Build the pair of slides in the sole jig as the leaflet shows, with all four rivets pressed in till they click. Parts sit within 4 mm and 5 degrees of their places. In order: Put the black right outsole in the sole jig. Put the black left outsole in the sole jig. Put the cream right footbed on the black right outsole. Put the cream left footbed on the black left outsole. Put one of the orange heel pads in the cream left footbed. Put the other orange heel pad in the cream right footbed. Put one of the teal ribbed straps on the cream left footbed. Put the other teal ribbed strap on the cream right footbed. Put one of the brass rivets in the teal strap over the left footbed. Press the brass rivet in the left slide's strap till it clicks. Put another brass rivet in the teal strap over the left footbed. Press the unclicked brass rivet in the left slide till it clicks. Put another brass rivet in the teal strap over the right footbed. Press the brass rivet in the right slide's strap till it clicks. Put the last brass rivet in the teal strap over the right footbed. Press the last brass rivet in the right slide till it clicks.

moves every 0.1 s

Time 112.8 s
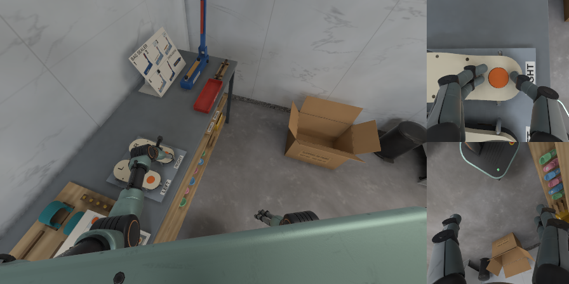C558 R554680269499600506437495577126t500425646i512574647m488574647e565605189 L434701364509586551593511465043t500530645i512473646m488468647e438623260

hold
L500500499i500498500
L498495499t500501501m500501500
L495490500t500497500i500502500m500503500
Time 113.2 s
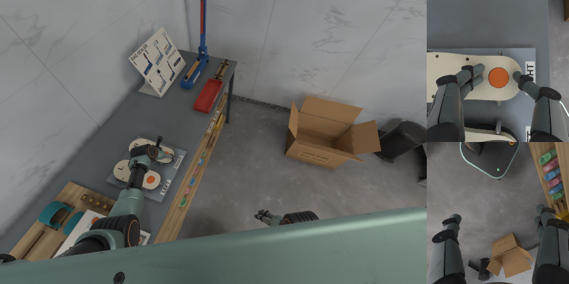C558 R554680269499600506437495577126t500425646i512574647m488574647e565605189 L434701364509586551593511465050t500535646i512470647m488466647e437623260

L489492502t500492499i500505499m500506499
L483496504t500488497i500508498m500509498
L481500504t500501500i500498500m500501500
L483502503t500504501m500497501
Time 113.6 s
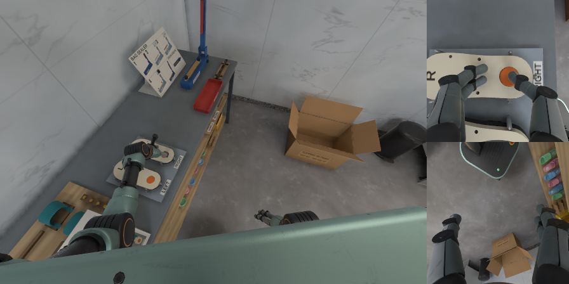C558 R554680269499600506437495577126t500425646i512574647m488574647e565605189 L428699365509586550593511465035t500526644i512475645m488473646e434623262

L490505501m500496501
L496506500
L500504499
Lt500501500
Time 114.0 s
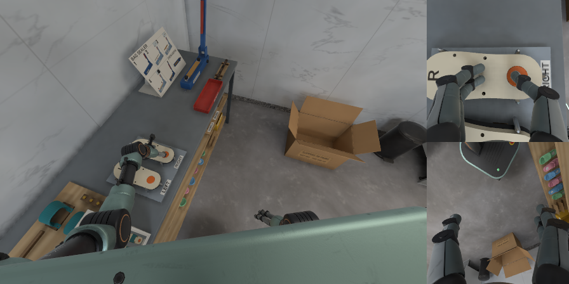C558 R554680270499600506437495577126t500425646i512574647m488574647e565605189 L426701366509586551593511465044t500531645i512470646m488469647e432622264

hold
hold
Lt500502501
Lt500502501
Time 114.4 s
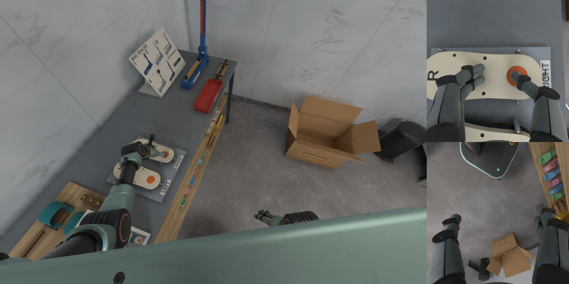C557 R554680270499600506437495577126t500425646i512574647m488574647e565605189 L425701367509586551593511465045t500531645i512470646m488469647e432622264

hold
Lt500502501
L499501498500499500500t500507501i500495500m500496500
L494493495499497500500t500517500i500487500m500487500
L487485490499494500500t500528499i500480500m500480500
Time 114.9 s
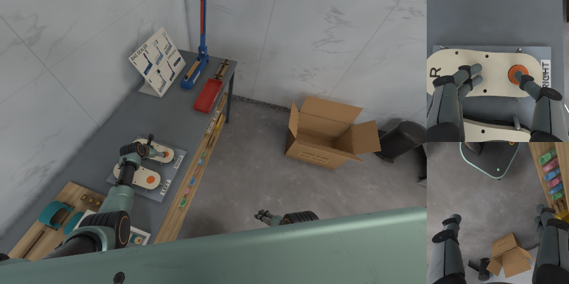C558 R554680269499600506437495577126t500425646i512574647m488574647e565605189 L425700365509586550594510466055t500537646i512465647m488465647e431622262

L474481482498488499500t500528498i500475500m500475500
L464484472497483497500t500518500i500479500m500480500
L460487466497481496500t500508500
L460489463497480496500
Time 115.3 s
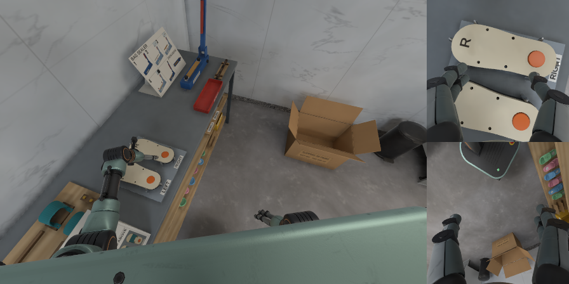C558 R554680269499600506437495577126t500425646i512574647m488574647e565605189 L409693353500588548599505491108t500564645i512439647m488440647e425625251

L461490463496480497500t500499500
L463492463496480497500
L463493462496480497500
L464494461496480497500
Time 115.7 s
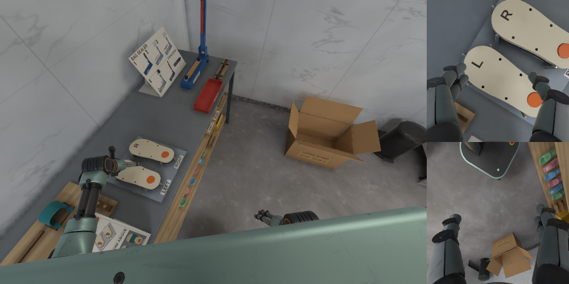C558 R554680269499600506437495577126t500425646i512574647m488574647e565605189 L393690337491591541598501520108t500563645i512438647m488439647e414625238

L463494460496480497500
L465495460497481497500
L466495460497481497500
L466496459496480496500
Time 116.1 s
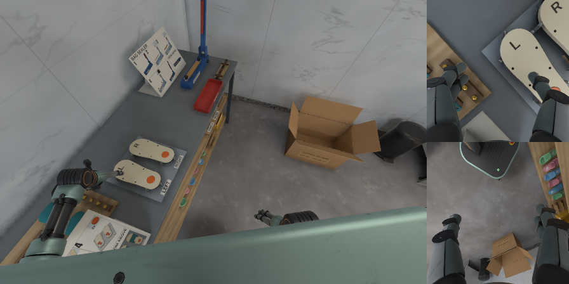C557 R554680270499600506437495577126t500425646i512574647m488574647e565605189 L378688320485593533588498547108t500563645i512438647m488439647e401619226

L467496459496480496500
L467497458496479497500
L468498457496479497500
L468499456496478496500
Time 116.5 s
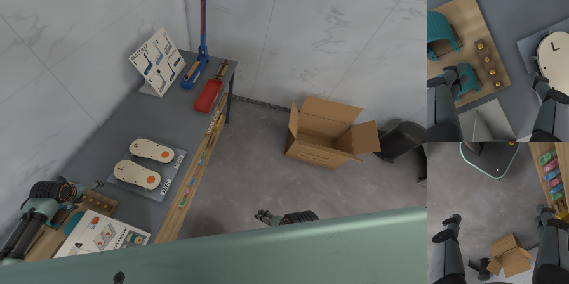C557 R554680270499600506437495577126t500425646i512574647m488574647e565605189 L365687305481595524573497569108t500563645i512438647m488439647e388608216

L469500456496478496500
L472501456496479496500
L476503457496479497500
L482505462496481497500
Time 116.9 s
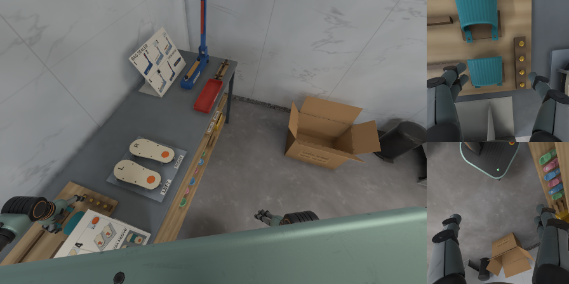C557 R554679270499600506437495577126t500425646i512574647m488574647e566605189 L352689284481598511544498590108t500563645i512438647m488439647e377595209

L489506472497485498500
L496506484498492499500
L500507493499497499500
L501507498
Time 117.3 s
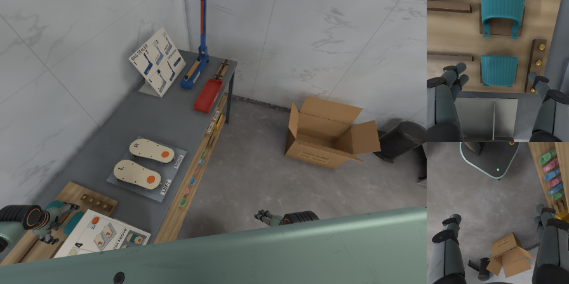C557 R554679270499600506437495577126t500425646i512574647m488574647e565605189 L350692278483598507534499594108t500563645i512438647m488439647e376592208

L501504500
hold
hold
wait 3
L502499501
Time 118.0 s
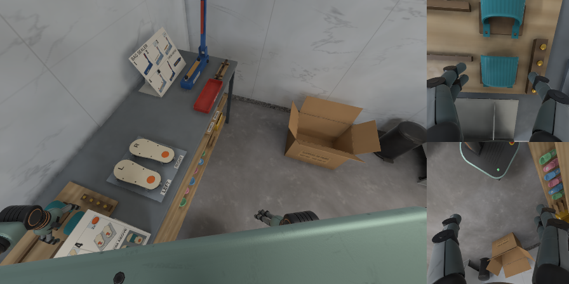C557 R554679270499600506437495577126t500425646i512574647m488574647e565605189 L350693278482598507534499594108t500563645i512438647m488439647e377594208

hold
L502499501
hold
hold
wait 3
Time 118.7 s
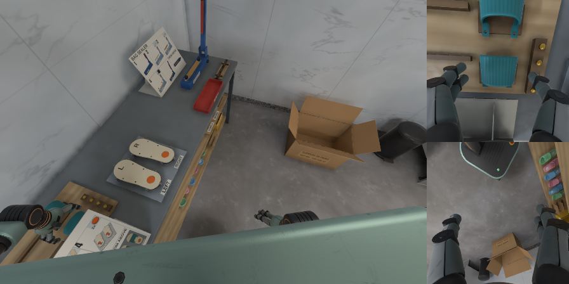C557 R554679270499600506437495577126t500425646i512574647m488574647e565605189 L350693278482598507534499594108t500563645i512438647m488439647e377594208

L504508500
L507517500499499501500
L507521499
L504518500
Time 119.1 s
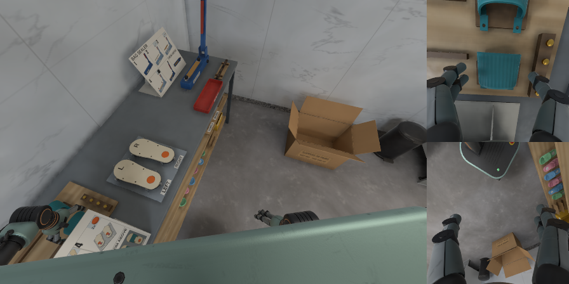C557 R554679270499600506437495577126t500425646i512574647m488574647e565605189 L352700278482598506534500594108t500563645i512438647m488439647e382601209

L502517500
L501516500
L501515500
L501514500
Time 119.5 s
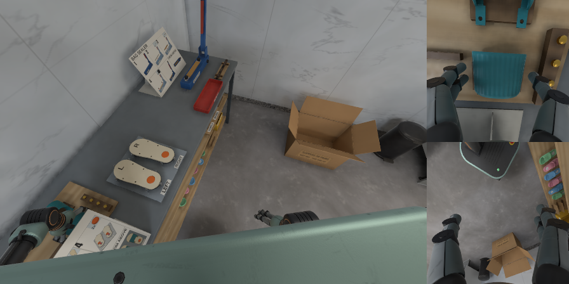C557 R554679270499600506437495577126t500425646i512574647m488574647e565605189 L352707278482598506534500594108t500563645i512438647m488439647e387607211

L501508500
L501503500
hold
Lt500495500i500504500m500503500
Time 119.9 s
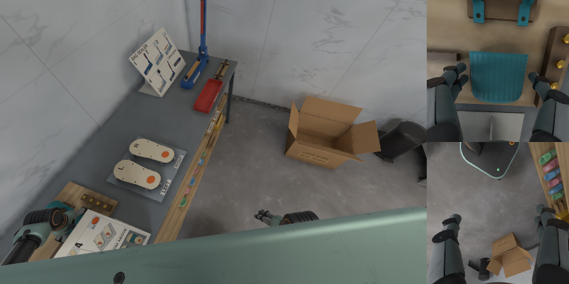C557 R554680270499600506437495577126t500425646i512574647m488574647e565605189 L352709278482598506534500594107t500563645i512438647m488439647e389608213

Lt500487500i500511500m500511500
Li500511500
Lt500492500i500511500m500511500
Lt500503501i500501500m500500499
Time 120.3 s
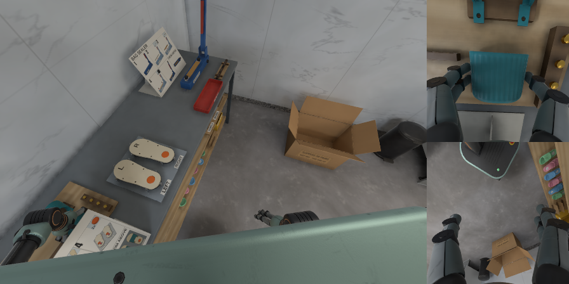C557 R554679270499600506437495577126t500425646i512574647m488574647e565605189 L352709278482598506534500594090t500554645i512447647m488447647e389608213

Lt500499501i500504500m500503500
Lt500491502i500507501m500506501
Lt500488501i500508501m500509501
Lt500486500i500511500m500512500
Lt500485500i500512500
hold
Lt500486500i500511500
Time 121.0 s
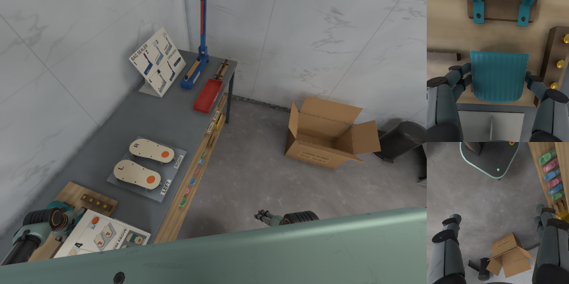C557 R554680270499600506437495577126t500425646i512574647m488574647e565605189 L352709278482598506534500594088t500554646i512449647m488449647e389608213

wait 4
L500499500
hold
hold
L501491500
L502483501
L507480508
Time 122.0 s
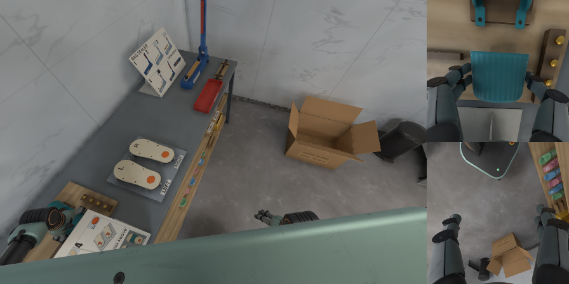C557 R554679270499600506437495577126t500425646i512574647m488574647e565605189 L352705278482598506534500594088t500554646i512449647m488449647e387606211

L513480517
L521480529
L528481538
L532484543
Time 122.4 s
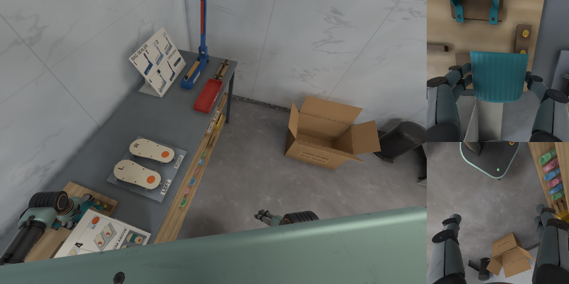C557 R554679270499600506437495577126t500425646i512574647m488574647e565605189 L360697289482598506534500594088t500554646i512449647m488449647e389609215

L533486544
L533488544
L533489544500499500500
L533491543
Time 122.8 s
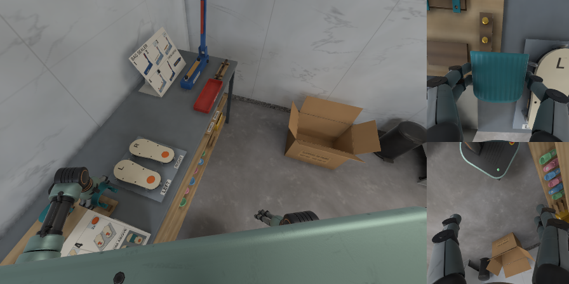C557 R554679270499600506437495577126t500425646i512574647m488574647e565605189 L375692309482598506533500594088t500554646i512449647m488450647e400619228

L533492543
L533494544
L533496544
L532500542
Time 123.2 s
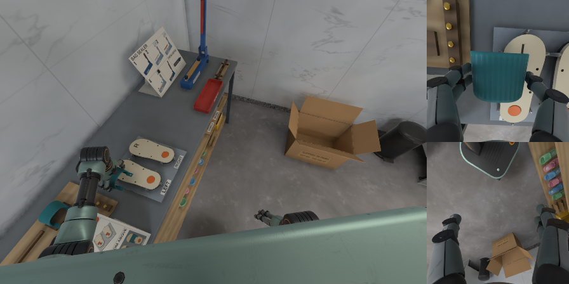C558 R554680269499600506437495577126t500425646i512574647m488574647e565605189 L387690326482598506533501594088t500554646i512449647m488450647e414624245

L529503537
L519505524
L510506512
L504508504
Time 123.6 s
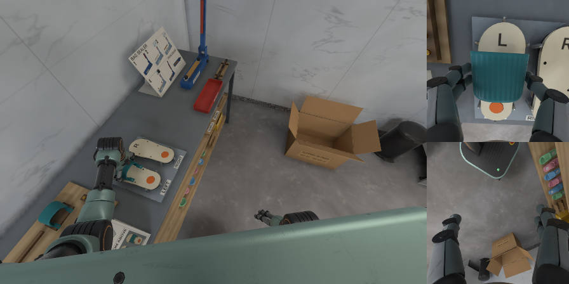C558 R554680269499600506437495577126t500425646i512574647m488574647e565605188 L396693337482598505533501594088t500554646i512449647m488450647e422623256

L501508500
hold
hold
hold
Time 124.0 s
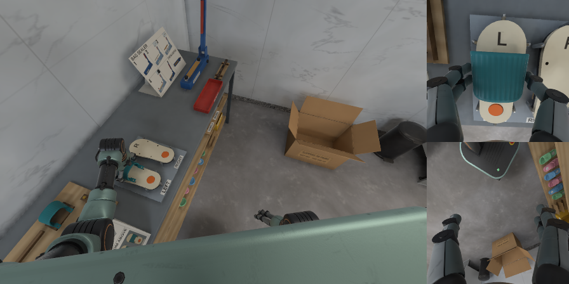C558 R554680269499600506437495577126t500425646i512574647m488574647e565605189 L396695337482598506533501594088t500554646i512449647m488450647e423623258

hold
L500499499
hold
L499499498
hold
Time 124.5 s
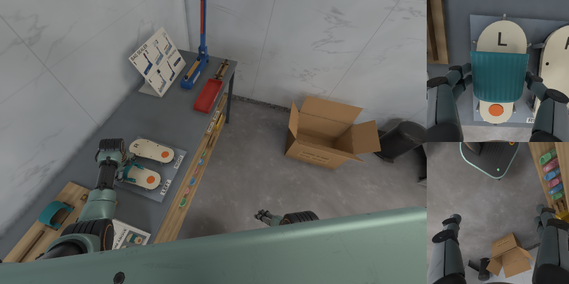C558 R554680269499600506437495577126t500425646i512574647m488574647e565605189 L395695337482598506533500594088t500554646i512449647m488450647e422623257

hold
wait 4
L501503500
L502506500
L502508500
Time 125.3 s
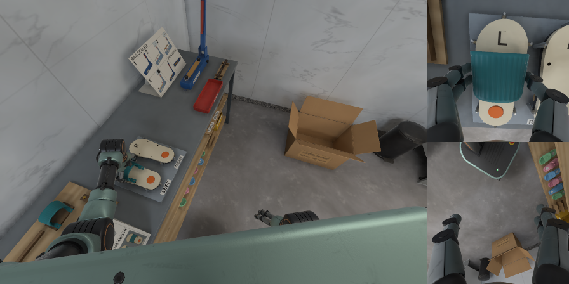C558 R554680269499600506437495577126t500425646i512574647m488574647e565605189 L396697337482598506533501594088t500554646i512449647m488450647e423622258

L501507499
L501507499
L501506499
L501504499
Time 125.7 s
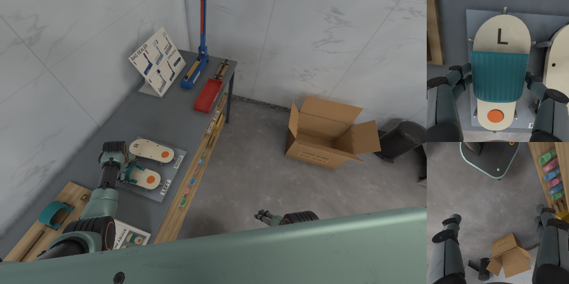C558 R554680269499600506437495577126t500425646i512574647m488574647e565605189 L396700337482598506533501594088t500554646i512449647m488450647e423622259

hold
hold
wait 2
Lt500493500i500506500m500506500
Lt500499500i500500501m500500501
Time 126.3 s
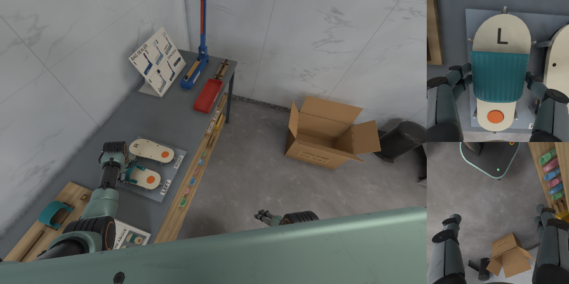C558 R554680269499600506437495577126t500425646i512574647m488574647e565605189 L396700337482598506533500594088t500555646i512449647m488449647e423622259

Lt500501500i500498500m500498500
Lt500502500i500497500m500497500
Lt500504500i500497500m500497500
Lt500507500i500494500m500493500
Lt500505500
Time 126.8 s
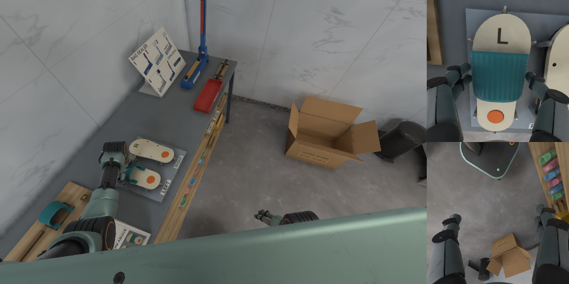C558 R554680269499600506437495577126t500425646i512574647m488574647e565605189 L396700337482598506533500594098t500560646i512444647m488445647e423622259

Lt500502500
hold
hold
L500492499i500499500
L500480499
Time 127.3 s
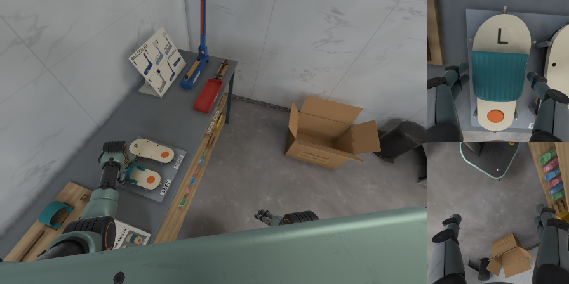C558 R554680269499600506437495577126t500425646i512574647m488574647e565605189 L396700337482598506533501594103t500561646i512441647m488441647e423622259

L499471499t500502500i500497500m500497500
L497467497500501501500
L487472490500501502500
L472479481501500504500
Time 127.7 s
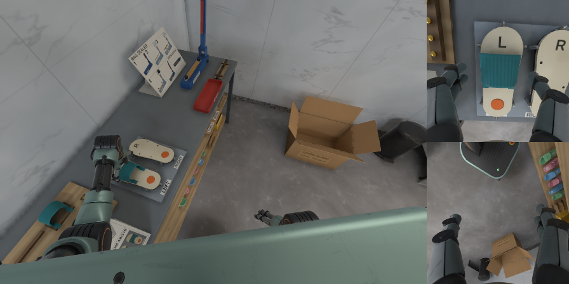C558 R554680269499600506437495577126t500425646i512574647m488574647e565605189 L395688337481598506534500594108t500563646i512439647m488438647e420623254

L461487474502500505500
L457492471502500506500
L456495470502500506500
L457498472502500505500
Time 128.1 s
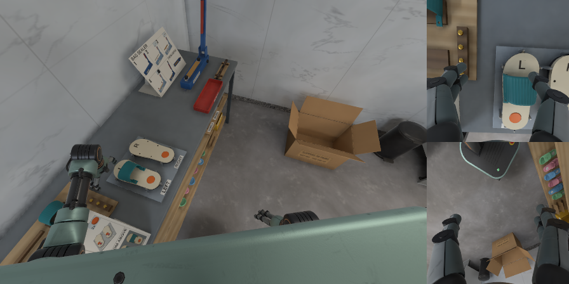C558 R554680269499600506437495577126t500425646i512574647m488574647e565605189 L378684326473596509534501594108t500564646i512438647m488438647e408622242

L456499471502500505500
L456500471502500506500
L456502470502500506500
L456503471502500506500
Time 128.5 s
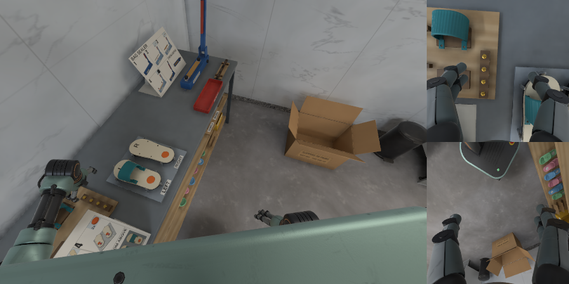C558 R554680269499600506437495577126t500425646i512574647m488574647e565605189 L357684313465593512534501594108t500564646i512438647m488438647e395615229

L456503471502500506500
L457504472502500506500
L457505471502500505500
L457507471503500506500
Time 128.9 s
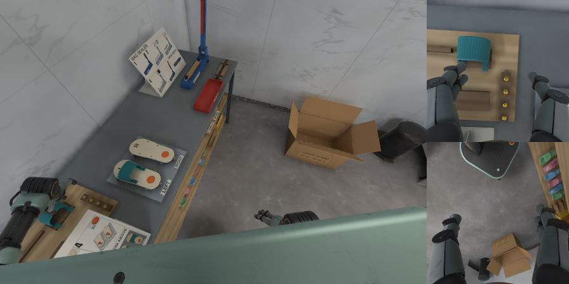C557 R554680270499600506437495577126t500425646i512574647m488574647e565605189 L338686301458590514534501594108t500564646i512438647m488438647e385607221

L460508473503500506500
L463510474502500506500
L471509480501500505500
L483508488
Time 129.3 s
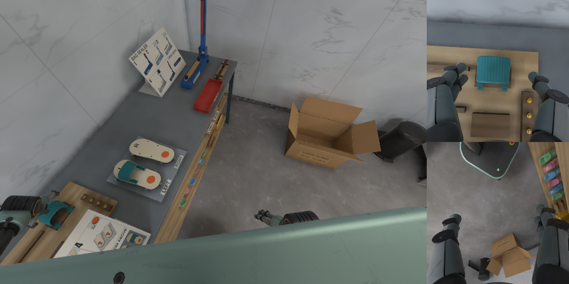C557 R554679270499600506437495577126t500425646i512574647m488574647e566605189 L323690291451586517534500594108t500564646i512438647m488438647e382603218

L492507495
L499507499
L502506500
hold
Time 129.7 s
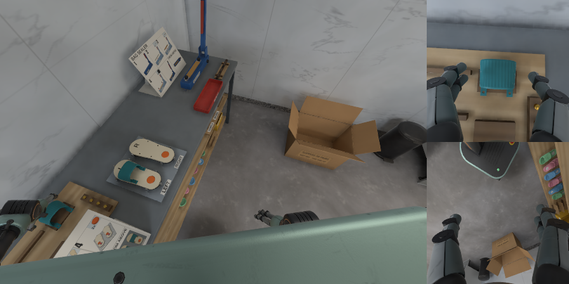C557 R554679270499600506437495577126t500425646i512574647m488574647e565605189 L320694289451585517534500594108t500564646i512438647m488438647e383604219

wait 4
L501498500
hold
L501498500
hold
hold
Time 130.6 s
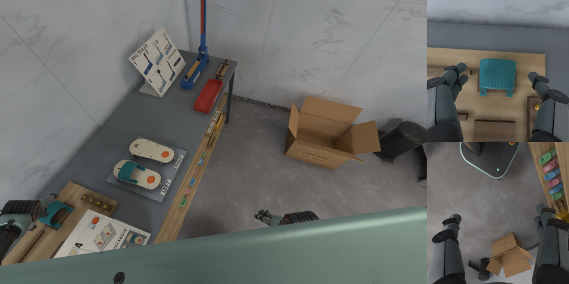C557 R554679270499600506437495577126t500425646i512574647m488574647e565605189 L320694290450585517534500594108t500564646i512438647m488438647e383605219

L501499500
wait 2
L500508500501501501500
L500517500
L501520500
L501517501
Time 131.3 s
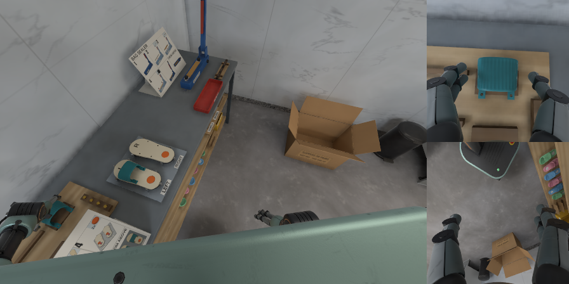C557 R554679270499600506437495577126t500425646i512574647m488574647e565605189 L320699290450585518534500594108t500564646i512438647m488438647e386608222

L502516501
L502515500
L501514499
L501513500
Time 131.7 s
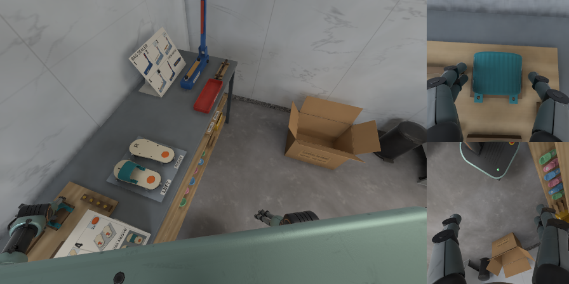C557 R554679270499600506437495577126t500425646i512574647m488574647e565605189 L320707290450585518534500594108t500564646i512438647m488438647e390612227

L501508500
hold
hold
Lt500496499i500503499m500503499
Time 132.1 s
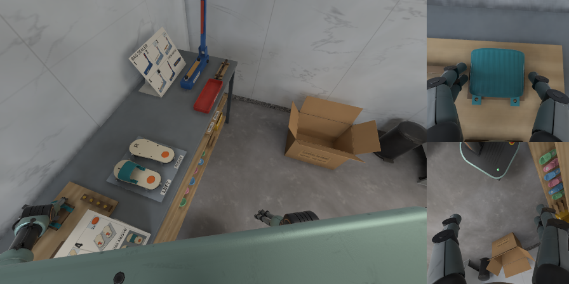C557 R554680270499600506437495577126t500425646i512574647m488574647e565605189 L320709290450585518534500594108t500563646i512438647m488438647e391612230

Lt500488499i500510499m500510499
Li500511500m500511500
Lt500491500i500512500m500512500
Lt500499501i500505500m500501500
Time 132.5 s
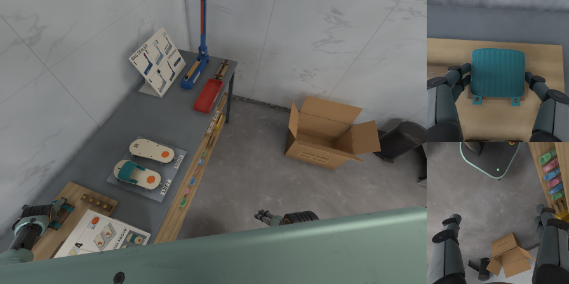C557 R554679270499600506437495577126t500425646i512574647m488574647e565605189 L320709290450585518534500594090t500555645i512448646m488447646e391612230

Lt500501501i500503500m500503500
L501499500t500495502i500505501m500507501
Lt500489501i500509501m500510501
hold
Lt500486500i500512500m500513500
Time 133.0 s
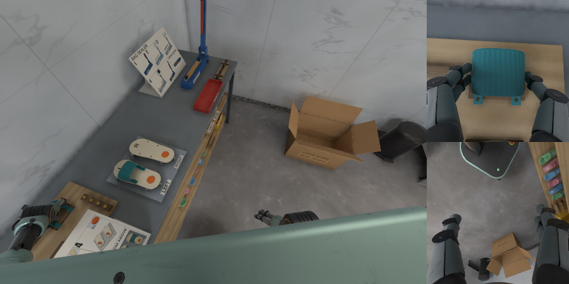C557 R554680270499600506437495577126t500425646i512574647m488574647e565605189 L320709290450585518534500594088t500554646i512449647m488448647e390612230

hold
Lm500513500
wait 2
L500494501
L500488501
L501484500
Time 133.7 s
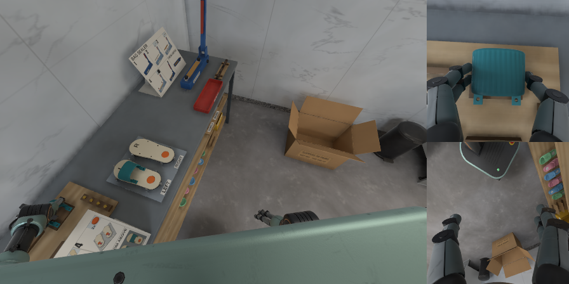C558 R554679270499600506437495577126t500425646i512574647m488574647e565605189 L320706290450585519534500594088t500554646i512449647m488449647e390612228

L501483498
L501482499
L501483500
L501488500
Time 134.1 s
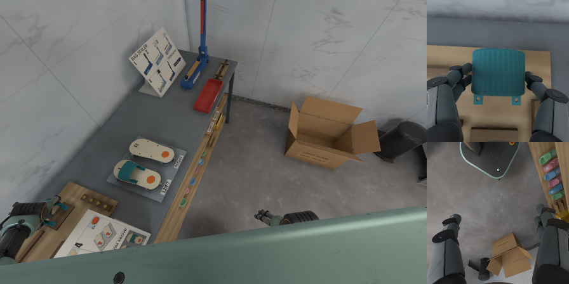C557 R554679270499600506437495577126t500425646i512574647m488574647e565605189 L320699290450585518534500594088t500554646i512450647m488449647e387609223

hold
hold
hold
B503499500
B511495500
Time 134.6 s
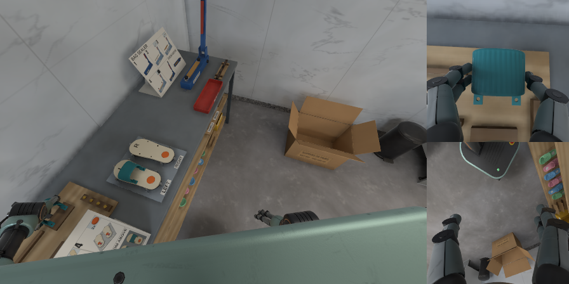C557 R554679270499600506437495577126t500425646i512574647m488574647e565605189 L320699290450585518534500594088t500554646i512450647m488449647e386608222

B523488500
B535482500
B546477500
B553474500
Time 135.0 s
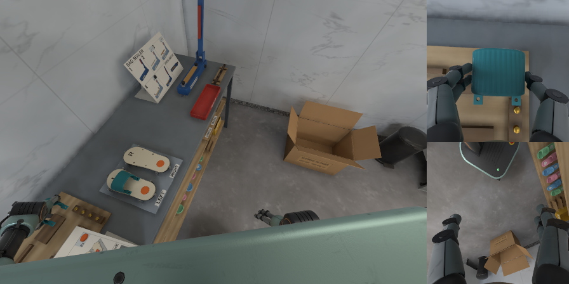C557 R555679271499600507437494577126t500425646i512574647m488574647e566605188 L321699291450585519535500594088t500554646i512450647m488449647e385608221

B556472500
B557472500
B556472500
B551475500
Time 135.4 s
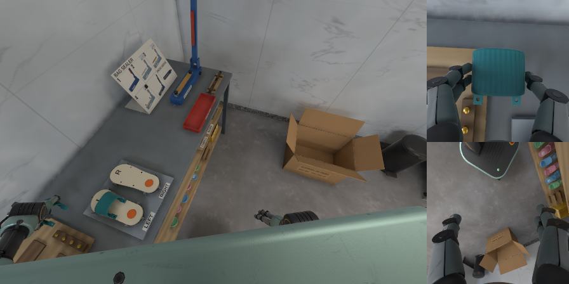C558 R554680269499600506437495577126t500425646i512574647m488574647e565605189 L320699290450585518534500594088t500554646i512450647m488449647e386608221

B543479500
B534483499
B523488499
B510495500
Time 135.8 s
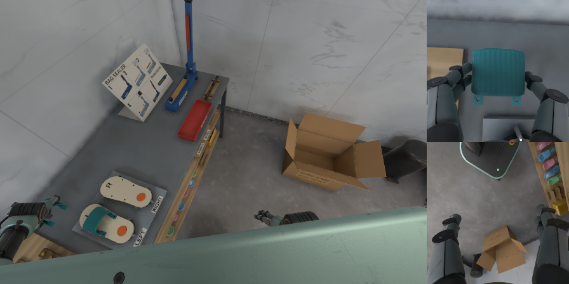C558 R554680268499600506437495577126t500425646i512574647m488574647e564604186 L320699288450585518534501594088t500554646i512450647m488449647e385608219

hold
hold
hold
hold
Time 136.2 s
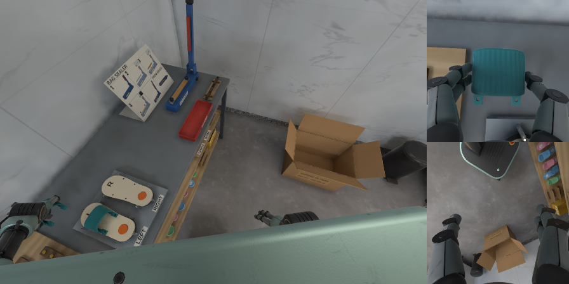C557 R555679270499600506437495577126t500425646i512574647m488574647e566605190 L321699290450585519534500594088t500554646i512450647m488449647e387608223

hold
hold
hold
hold
